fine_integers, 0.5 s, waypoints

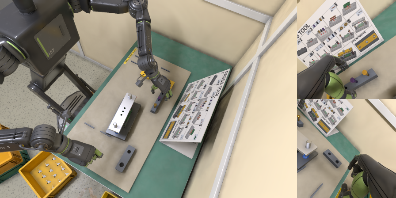R 480 -332 182, 0 0 -100, 98 21 0, 26, tips 16 19 107, 17 75 108, 6 44 74, -10 40 66, -21 39 59. L 605 105 103, 0 0 -100, -100 0 0, 64, tips 15 -7 125, 23 -86 126, 7 -86 126, -10 -40 66, -22 -39 59. Base. Camera 719 -380 972, -16 44 -88, 89 46 7
48021,-33240,18179,19799,24380,-38,2591,1590,1865,10654,1652,7548,10760,621,4363,7400,-988,4011,6591,-2117,3897,5933,60535,10530,10269,-22219,22159,30,6441,1485,-689,12466,2342,-8612,12553,655,-8647,12566,-978,-4028,6564,-2171,-3904,5943,0,0,0

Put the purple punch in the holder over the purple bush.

48030,-33233,18175,19796,24376,-48,2596,1585,1873,10654,1630,7570,10745,622,4365,7411,-993,4017,6509,-2072,3900,5859,60430,10734,7524,-22136,22261,74,2966,1489,-2529,12470,2347,-6799,12559,655,-6882,12573,-982,-4033,6548,-2160,-3905,5951,-4,-1,0
